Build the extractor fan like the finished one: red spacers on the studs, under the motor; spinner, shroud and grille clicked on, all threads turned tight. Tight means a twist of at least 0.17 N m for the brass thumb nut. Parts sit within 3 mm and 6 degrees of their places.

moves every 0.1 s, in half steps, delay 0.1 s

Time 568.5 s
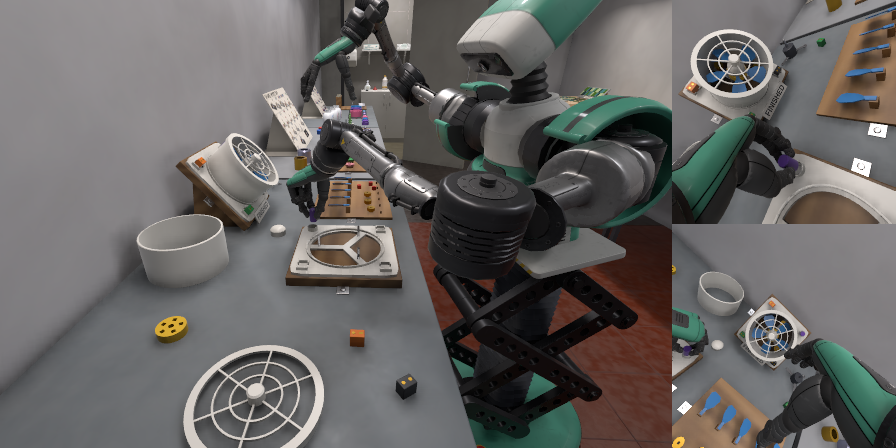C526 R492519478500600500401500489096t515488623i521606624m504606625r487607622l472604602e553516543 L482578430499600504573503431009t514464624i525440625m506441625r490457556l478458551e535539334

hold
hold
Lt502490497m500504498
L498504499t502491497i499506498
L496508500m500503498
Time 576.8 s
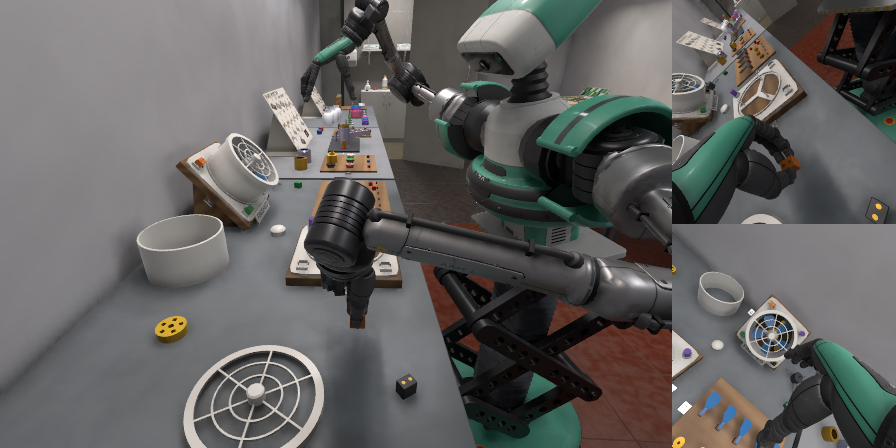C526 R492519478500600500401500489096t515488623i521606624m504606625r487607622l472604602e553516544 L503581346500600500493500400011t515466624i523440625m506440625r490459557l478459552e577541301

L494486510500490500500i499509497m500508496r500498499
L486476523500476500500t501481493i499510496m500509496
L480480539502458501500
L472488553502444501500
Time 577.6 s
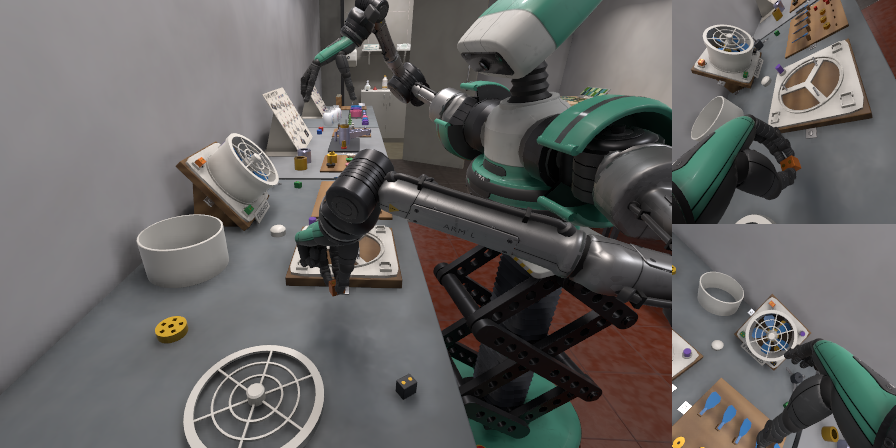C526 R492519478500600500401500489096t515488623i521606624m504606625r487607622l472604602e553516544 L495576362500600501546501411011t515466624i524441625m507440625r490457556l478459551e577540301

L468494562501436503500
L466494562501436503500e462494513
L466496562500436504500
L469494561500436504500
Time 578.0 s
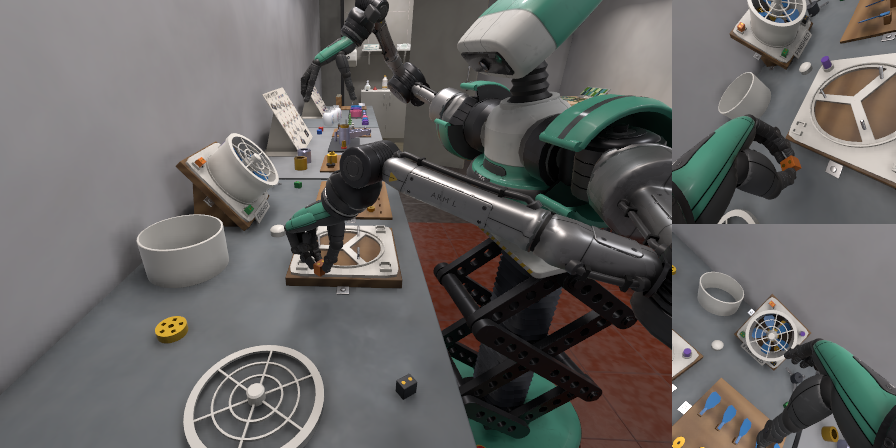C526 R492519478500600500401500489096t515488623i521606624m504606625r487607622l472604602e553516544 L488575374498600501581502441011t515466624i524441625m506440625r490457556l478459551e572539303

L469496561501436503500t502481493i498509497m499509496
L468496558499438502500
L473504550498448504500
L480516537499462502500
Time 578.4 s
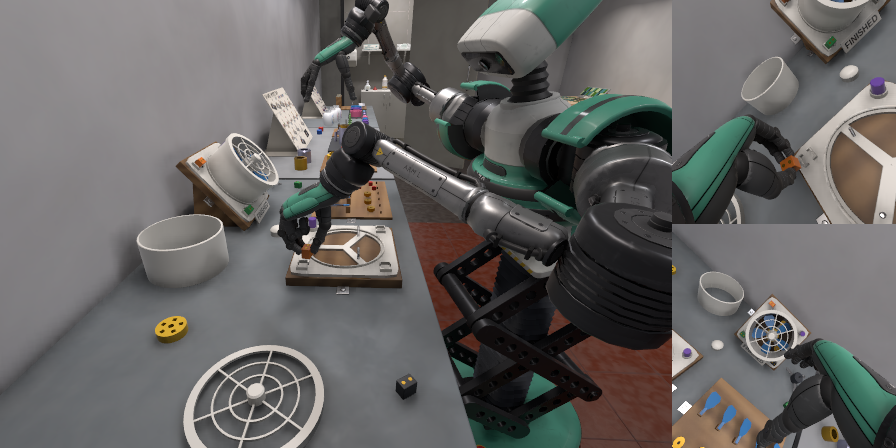C526 R492519478500600500401500489096t515488623i521606624m504606625r487607622l472604602e553516544 L481574386496600500598504481011t515466624i523440625m506440625r490457556l478459551e558540310

L490526520499478502500e471504523
L498528506
L502518501
hold
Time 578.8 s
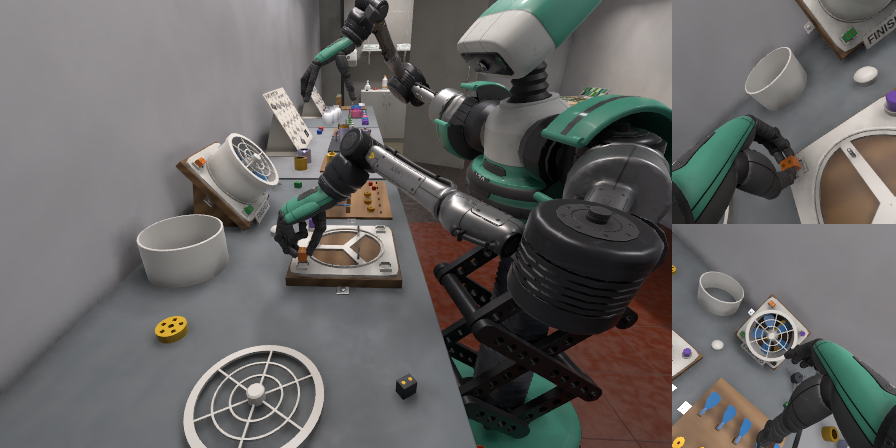C526 R492519478500600500401500489096t515488623i521606624m504606625r487607622l472604602e553516543 L479579390495600499600505495011t515466624i523440625m506440625r490457556l478459551e551541316

hold
L500500500
L500502500501500498500
L498506499502498496500
L496508500502498496500
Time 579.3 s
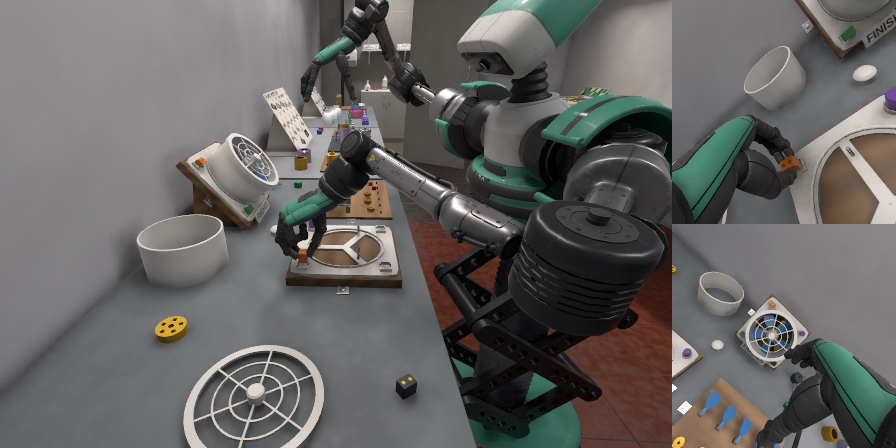C526 R492519478500600500401500489096t515488623i521606624m504606625r487607622l472604602e553516543 L480579390495600499600505495011t515466624i523440625m506440625r490457556l478459551e551541316

L497506501501498498500
hold
hold
hold
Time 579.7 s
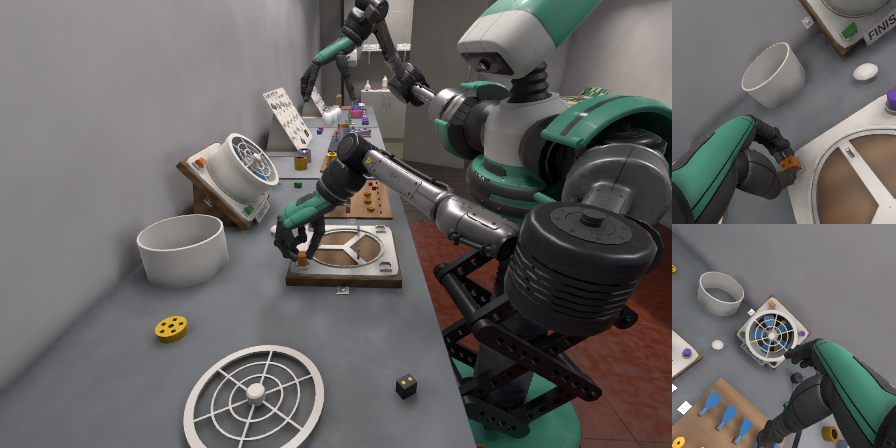C526 R492519478500600500401500489096t515488623i521606624m504606625r487607622l472604602e553516543 L479581390497600500600503496011t515466624i523440625m506440625r490457556l478459551e550542316

L499500497
L499500497497498501500
hold
L502500501
hold
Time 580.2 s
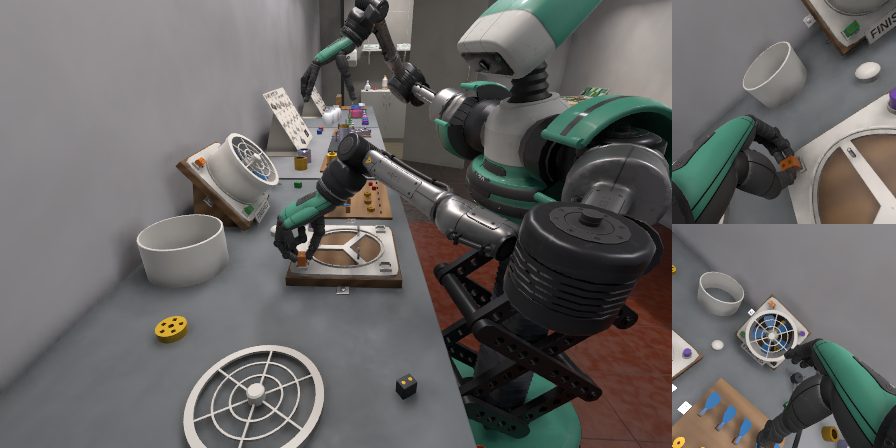C526 R492519478500600500401500489096t515488623i521606624m504606625r487607622l472604602e553516543 L479581390496600499600504497011t515466624i523440625m506440625r490457556l478459551e550541316

hold
L500504500502502501500
L500508500
hold
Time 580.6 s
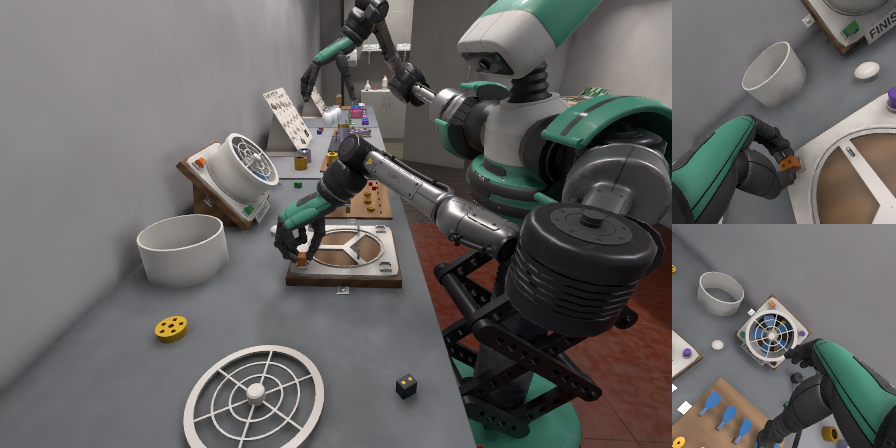C526 R492519478500600500401500489096t515488623i521606624m504606625r487607622l472604602e553516543 L479581390496600499600504496011t515466624i523440625m506440625r490457556l478459551e550542316

hold
hold
L500506500
L500510500502500501500
L501510498
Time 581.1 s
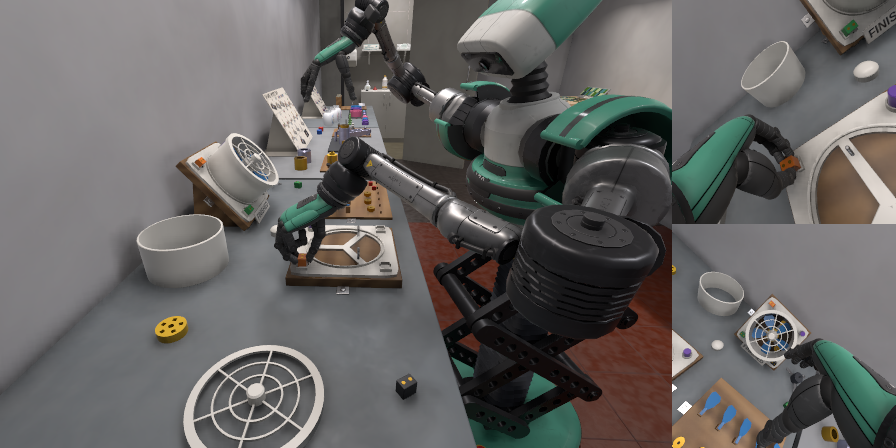C526 R492519478500600500401500489096t515488623i521606624m504606625r487607622l472604602e553516543 L479582390496600499600504496011t515466624i523440625m506440625r490457556l478459551e550542316

hold
L500504500t503481493i498510496m500510495
hold
Lt502485495i499508497m500508496
Lt500495498i500502499m499502499
Lt500501500i500499500m499499500
Lt500501500i500499500m499499500
Lt500502500i500498500m500498500
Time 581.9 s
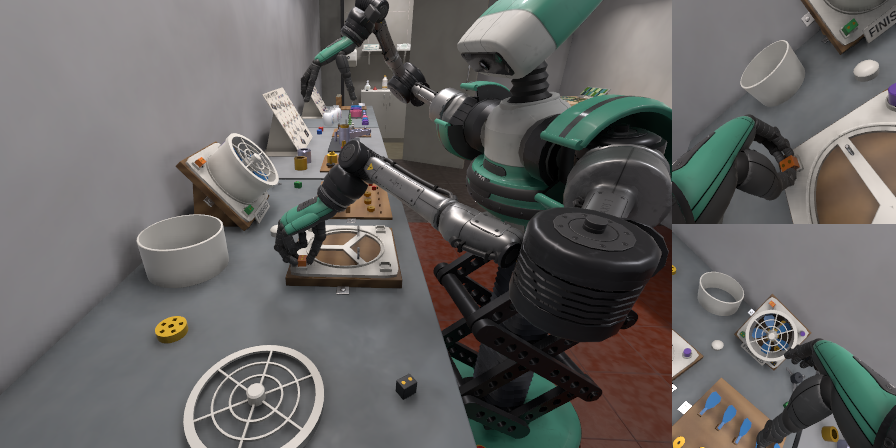C526 R492519478500600500401500489096t515488623i521606624m504606625r487607622l472604602e553516543 L479583390496600500600504496013t515467624i523439625m506439625r490457556l478459551e551543315

Lt500502500i500497500m500497500
Lt500503500i500496500m500496500
Lt500503500i500498500r500501502l500501501
Li500498500r500502504l500501503
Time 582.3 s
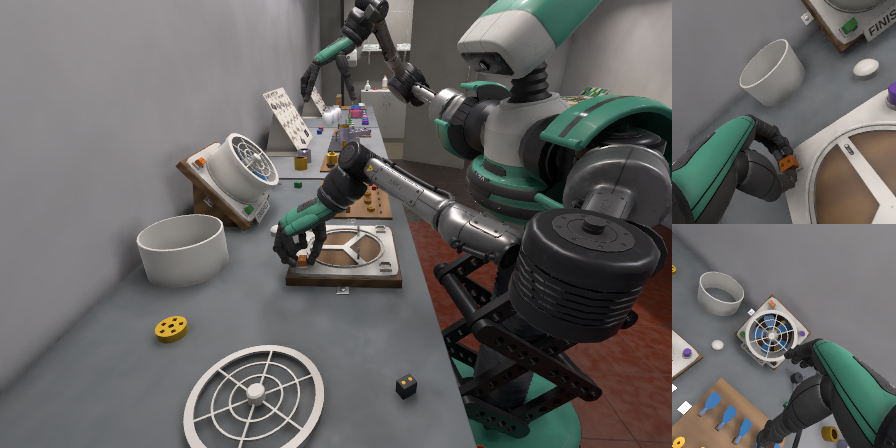C526 R492519478500600500401500489096t515488623i521606624m504606625r487607622l472604602e553516543 L479583390496600500600504496019t515470624i523436625m506436625r490457556l478459551e551543315

Lm501499500r500503505
Lt500501501r500501506l501501505
hold
Li501500501r500500504l500500503
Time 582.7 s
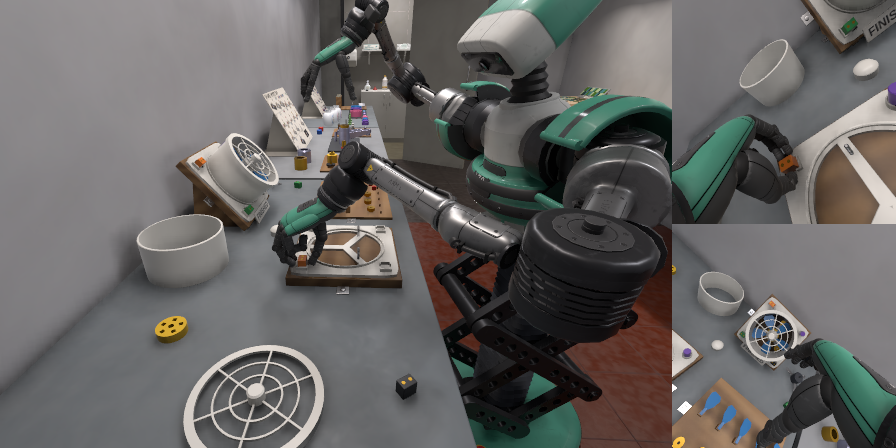C526 R492519478500600500401500489096t515488623i521606624m504606625r487607622l472604602e553516543 L479583390496600500600504496023t514472624i523434625m506434625r490460561l478460555e551543315

Ll500500502
Lt501500500r500500502l500500502
Lr500500501
hold
L500496500
L500476500l501501501
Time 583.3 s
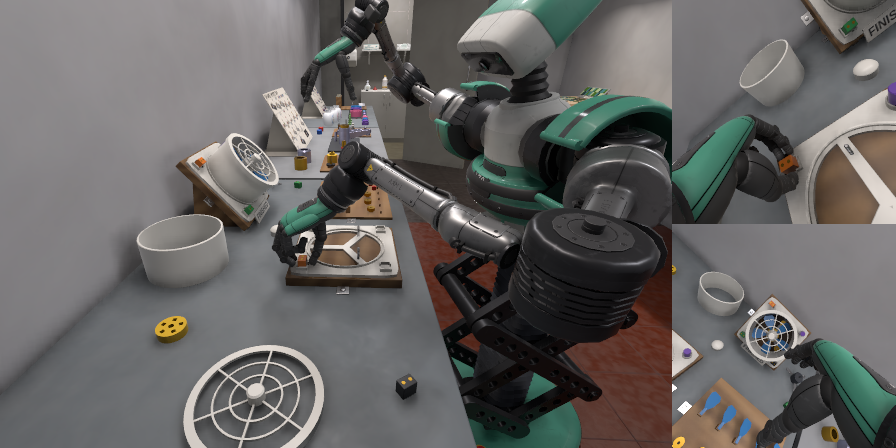C526 R492519478500600500401500489096t515488623i521606624m504606625r487607622l472604602e553516543 L479583390496600500600504496023t515472625i524434626m507434625r490460566l478460559e551543315

L504456495500502500500
L518450471500514500500
L535460441500526500500
L549478417501536498500
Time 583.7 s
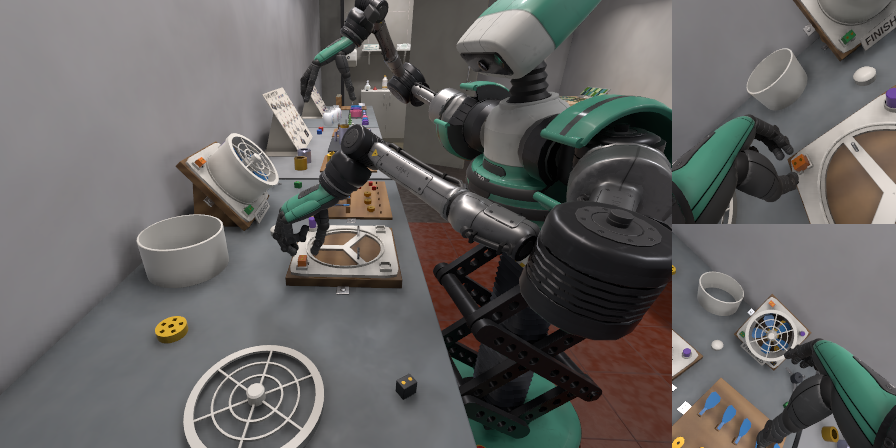C526 R492519479500600500401500489096t515488623i521606624m504606625r487607622l472604602e553516543 L481575386496600500599504489023t515472625i524434626m507434625r490460566l479461560e553541313

L555494408501540498500t500501500i500499500
L557502404499542497500
L557504404499544497500
L557504404501544498500
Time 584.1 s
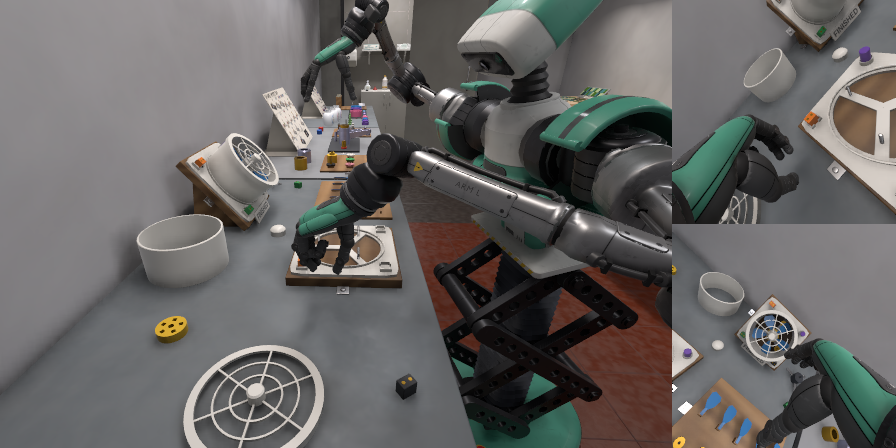C526 R492519478500600500401500489096t515488623i521606624m504606625r487607622l472604602e553516543 L493574367497600500592503462025t515473625i524433626m507434625r490460566l479461560e576538301

L557504404501544498500m500499501
L557502404499542497500
L557502404499542497500
L557504404499544497500
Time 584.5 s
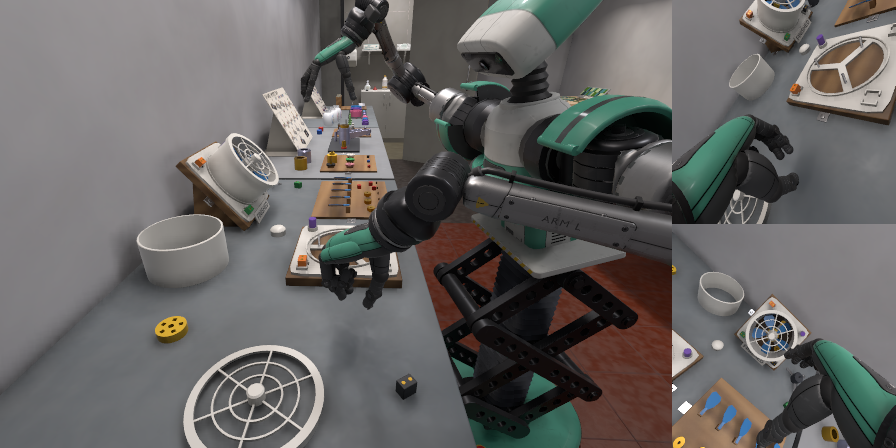C526 R492519478500600500401500489096t515488623i521606624m504606625r487607622l472604602e553516544 L505575347498600500576502435025t515473625i524433626m507433626r490460566l479461560e597535298

L557506404500544496500
L553510414500540496500e532498502
L545516428499534497500e523504503
L526528457499520497500
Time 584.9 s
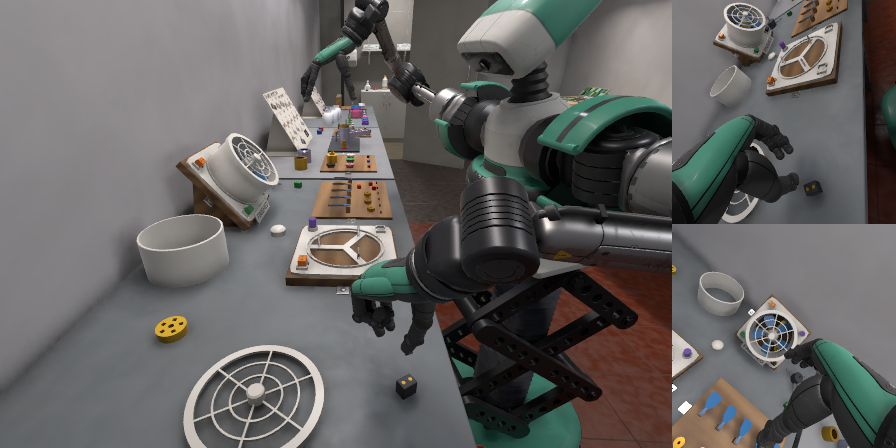C526 R492519478500600500401500489096t515488623i521606624m504606625r487607622l472604602e553516544 L516576329499600500554501416025t515473625i524433626m507433626r490460566l479461560e608532299

L509536482
L502526496
L500510500
L500502500500500500500
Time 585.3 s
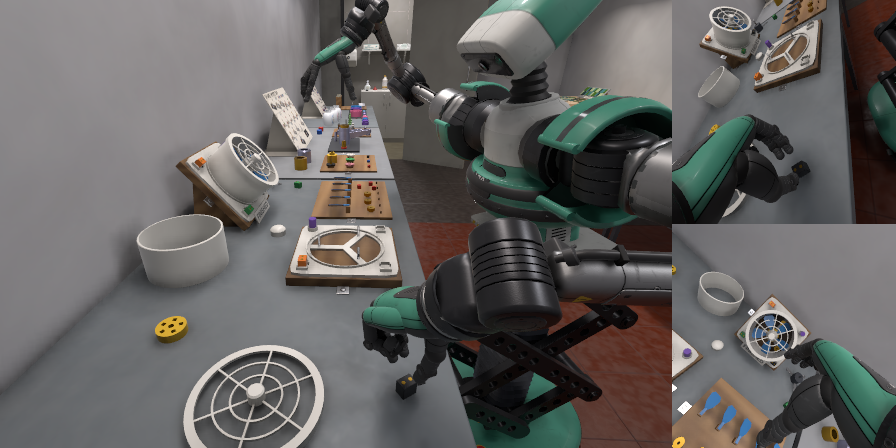C526 R492519478500600500401500489096t515488623i521606624m504606625r487607622l472604602e553516543 L518581325500600500549500413025t515473625i524433626m507433626r490460566l479461560e610533299

hold
hold
L500514500
L502530501
L502538501
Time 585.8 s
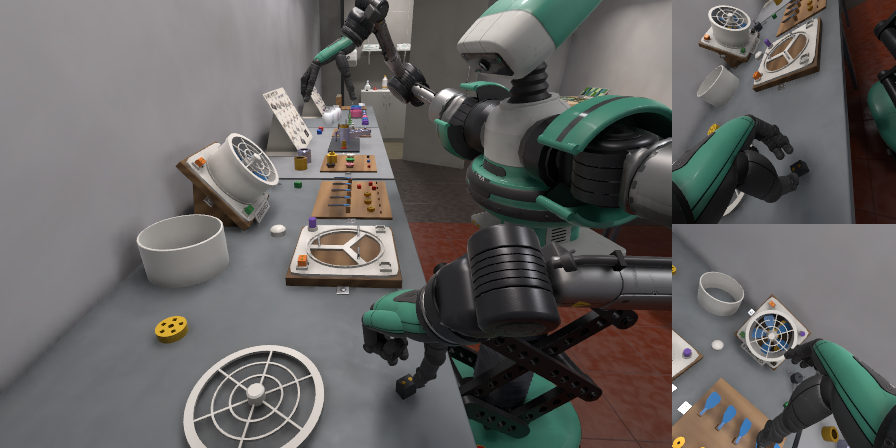C526 R492519478500600500401500489096t515488623i521606624m504606625r487607622l472604602e553516543 L518584325500600500549500413025t515473625i524433626m507433626r490460566l479461560e610533299

L501534498t500496500i500504500m500504500
L500520500t500494500i500506500m500506500
Lt500494500i500507500m500506500
Lt500498499i499502499m500502499
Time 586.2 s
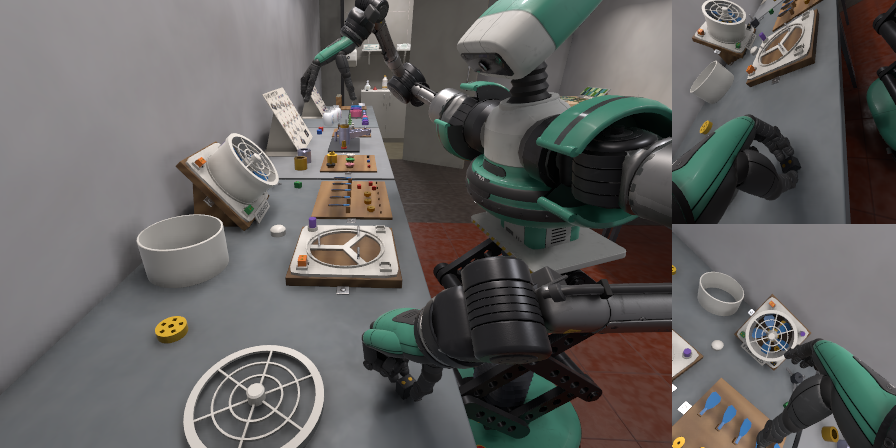C526 R492519478500600500401500489096t515488623i521606624m504606625r487607622l472604602e553516543 L518589325500600500549500413017t515469625i524438626m507437626r490460566l479461560e610533299

Lt501491497i499506498m499505498r500500499l500500499
Lt502481494i498509497m499509496r500500497l500500497
Lt503474490i498513496m499513495
Lt503474489i498513495m500512494r500500497l501500497
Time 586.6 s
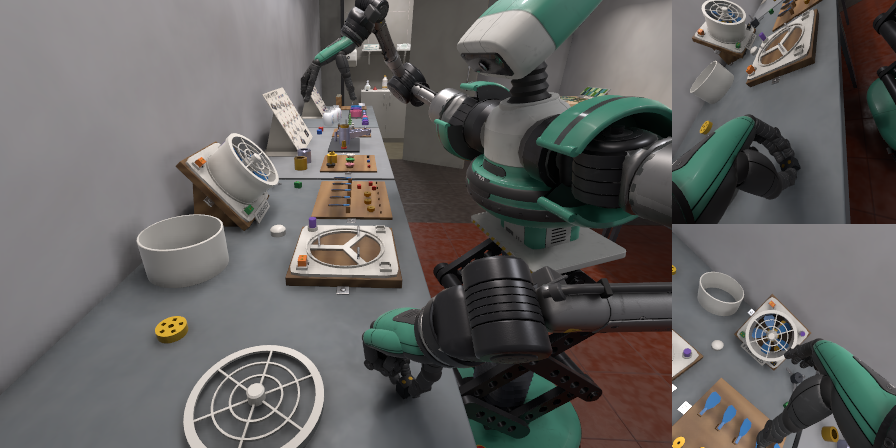C526 R492519478500600500401500489096t515488623i521606624m504606625r487607622l472604602e553516543 L518589325500600500549500413011t515466624i524440625m506440625r490460564l479461558e610533299

L500498500t502476490i498514495r500500497l501499497
L500490500t502479492i498512496m499511495
L500480500t501481493i498511496m499510496r500500497l500500498
L500474500t501483494i498509497m499508496r500500497l500500498
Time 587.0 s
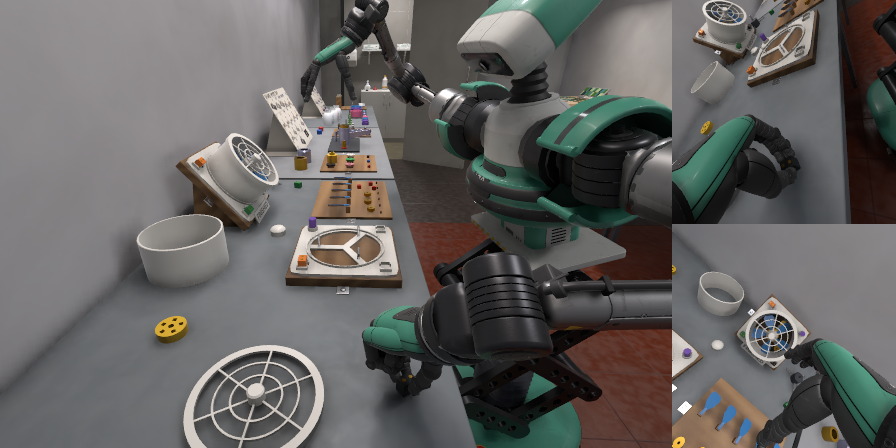C526 R492519478500600500401500489096t515488623i521606624m504606625r487607622l472604602e553516543 L518588325500600500549500413010t515466624i524440625m506440625r490460561l479460555e610533299

L500472500t501486495i499508497m500507497l500500498
L500470500t501488496i499507498m499506497r500499498l500499498
L500470500t500489497
L500480500r500499499l500499499
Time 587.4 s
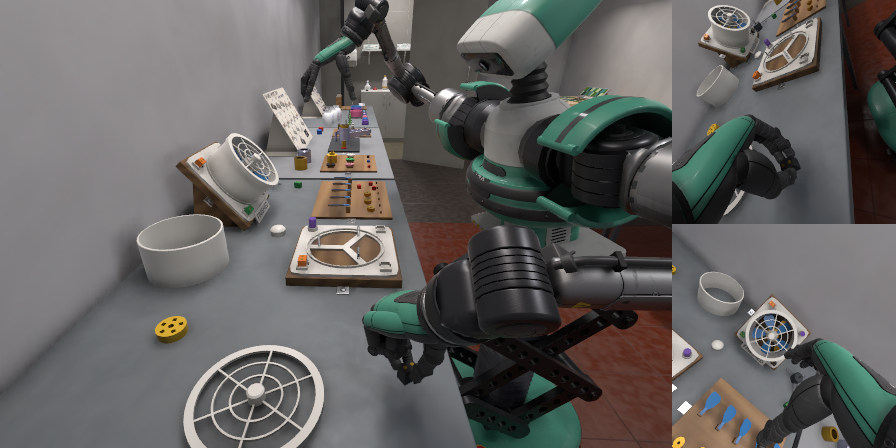C526 R492519478500600500401500489096t515488623i521606624m504606625r487607622l472604602e553516543 L518582325500600500549500413011t515466624i524440625m506440625r490460558l479460552e610533299

Lt501487496r499499499l500499499
hold
hold
L498478504t501488496i499505498m500505498r500499499l500499500
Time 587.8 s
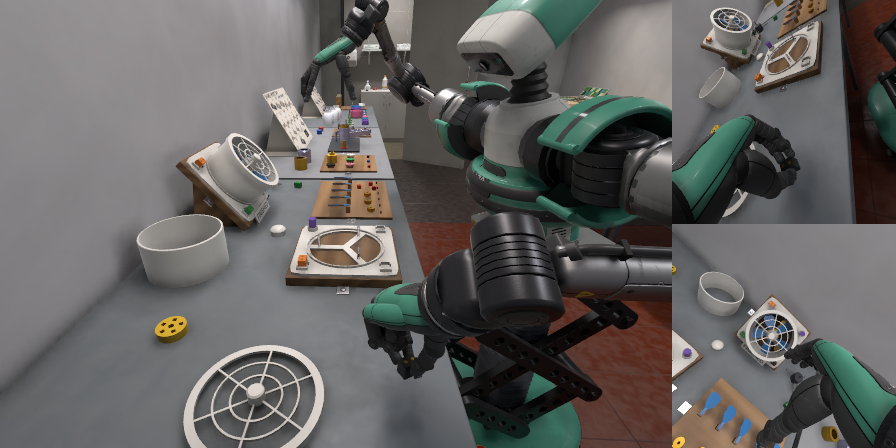C526 R492519478500600500401500489096t515488623i521606624m504606625r487607622l472604602e553516543 L518580325500600500549500413011t515467624i524441625m506440625r490459557l478459551e610533299

L496454516
L484446543500490500500r500498499
L475456572500478500500t501486496i499507498m500507498
L466474592500470500500t502484495i498508498m500508497
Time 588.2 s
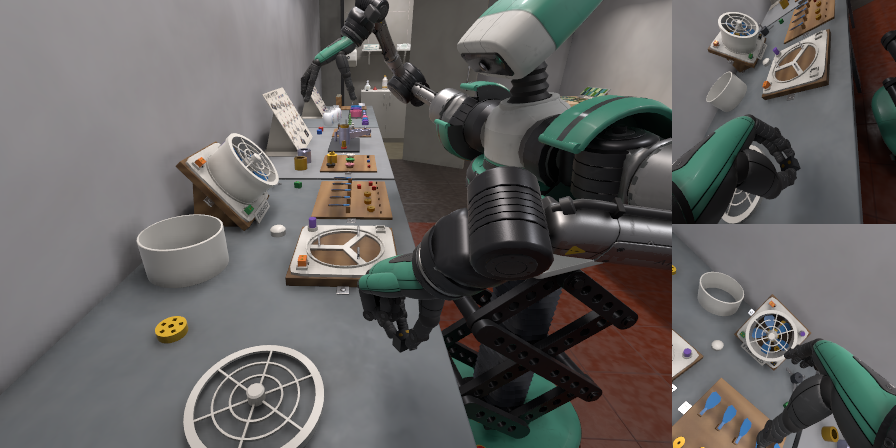C526 R492519478500600500401500489096t515488623i521606624m504606625r487607622l472604602e553516543 L516572331500600500554500416011t515467624i524440625m506440625r490457556l478458551e609533299

L464490602500468500500t502483494i498509497
L465498607502468501500t501485495i498508497
L466500609502468501500t501487496i499507498m499507497
L472498610502468501500t501488496i499506498m499506497
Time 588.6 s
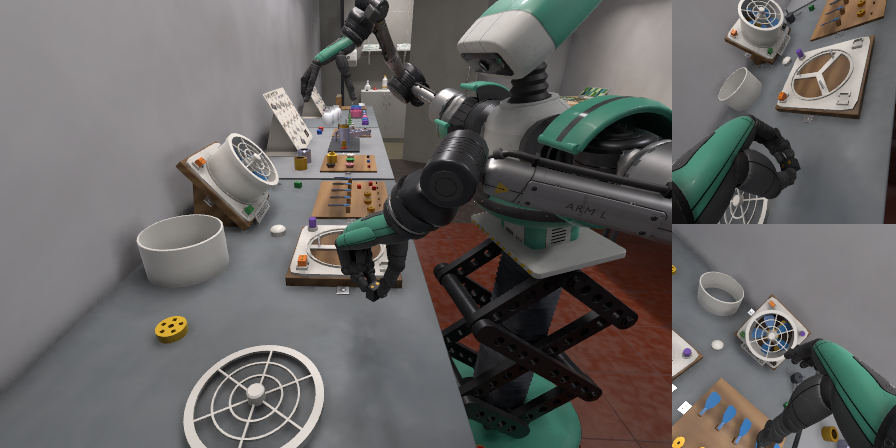C526 R492519478500600500401500489096t515488623i521606624m504606625r487607622l472604602e553516543 L509570352500600500571500430011t515466624i523441625m507440625r490457556l478458551e600534298

L479500610502468501500e422508507
L489500612502466501500t501489497i499506498e415504513
L499498614502466501500
L510500612500466500500t501487496i499506498
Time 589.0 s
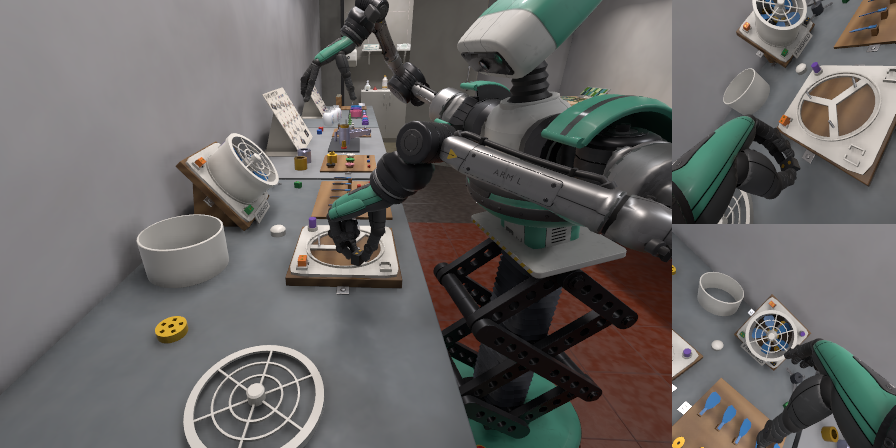C526 R492519478500600500401500489096t515488623i521606624m504606625r487607622l472604602e553516543 L505570375500600501585501448011t515467624i523441625m506440625r490457556l478458551e584536299

L517498611500468500500
L526500610502468501500
L534498607502468501500
L541498605502470501500e387486585
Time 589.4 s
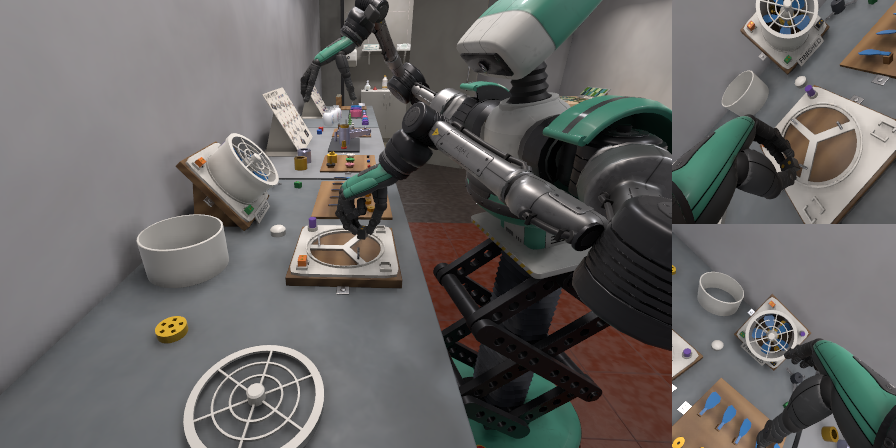C526 R492519478500600500401500489096t515488623i521606624m504606625r487607622l472604602e553516543 L509570398499600502595501469011t515467624i523441625m506440625r490457556l478458551e562537307

L544500604500470500500e388480603
L542502602499470502500e394480621
L540508597499472502500e409488627
L531526571500480500500e443492598
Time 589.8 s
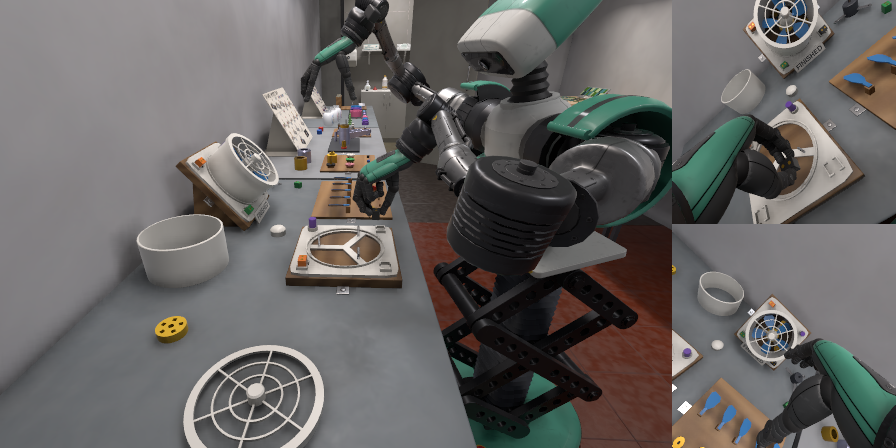C526 R492519478500600500401500489096t515488623i521606624m504606625r487607622l472604602e553516544 L518570420498600501599502490011t515467624i523441625m506440625r490457556l478458551e539534328

L519540544501488498500e472484558
L510544517e491490522
L503536503
L500520500502500501500
